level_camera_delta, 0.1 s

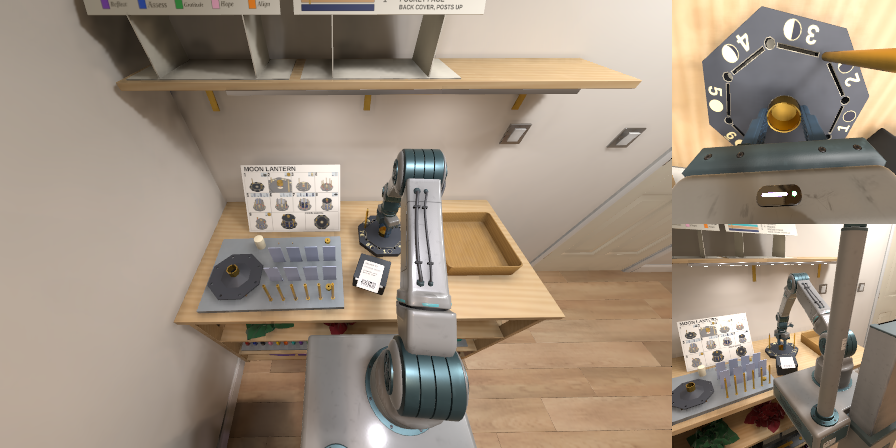R 215 772 637, 1 100 0, 30 0 -95, 45. Base. Head -1 49. Camera 811, 0 75 66, 100 0 0

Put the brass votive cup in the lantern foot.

R500505500500500500490 B500500500 E500500
